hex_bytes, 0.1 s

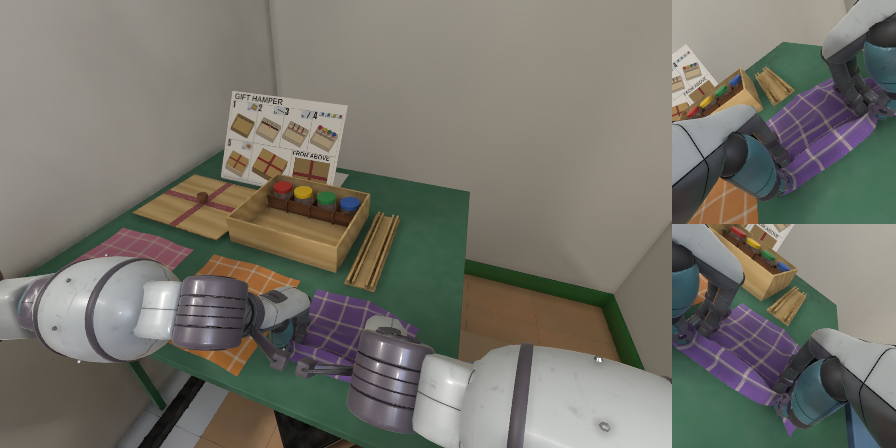R 77 555 301, 1 100 3, 28 -3 96, 3, tips 20 47 152, 30 70 155, 6 70 153. L -76 555 359, 1 100 2, -45 3 -89, 2, tips 20 -48 153, 29 -70 155, 5 -71 154. Base. Camera 1376, 1 60 80, 100 -1 0

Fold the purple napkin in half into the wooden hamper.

8087EB80080080080091D7FD7E78057EE8147F38008008007FC8158008008008009438068437F58087DA7F38067FF7F0800800800
